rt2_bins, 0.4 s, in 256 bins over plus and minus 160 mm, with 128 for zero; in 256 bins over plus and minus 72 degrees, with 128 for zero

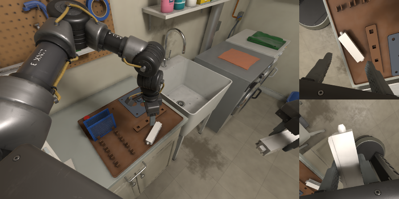R 470 -240 1200, 0 0 -100, -74 -67 0, 35. L 469 189 1087, 0 0 -100, 79 61 0, 66. Base. Head 25 46. Camera 124 34 1584, 63 29 -72, 42 -91 0

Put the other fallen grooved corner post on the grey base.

0 128 128 128 128 128 128 201 128 128 102 128 128 164 101 128 128 128 128 128
